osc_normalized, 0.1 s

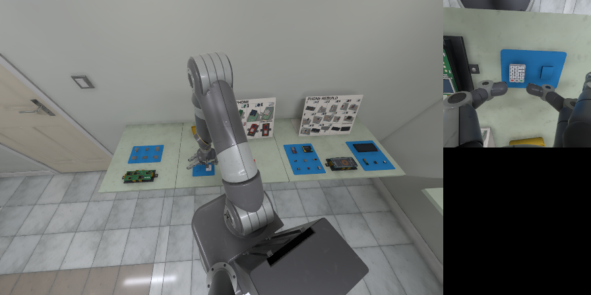R 462 -21 55, 0 0 -100, 42 91 0, 33, tips 0 -29 158, 30 125 156, 0 27 160, -30 122 160. Base. Head -28 55. Camera 3 122 917, 51 -27 -82, -47 -88 0

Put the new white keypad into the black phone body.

[-0.012, 0.006, -0.046, 0.000, 0.000, 0.000, 0.57, 0.000, 0.000, 0.000, 0.000, 0.000, 0.000, 0.000, 0.000, 0.000, 0.000, 0.000, 0.000, 0.000, 0.000, 0.000, 0.000, 0.000]
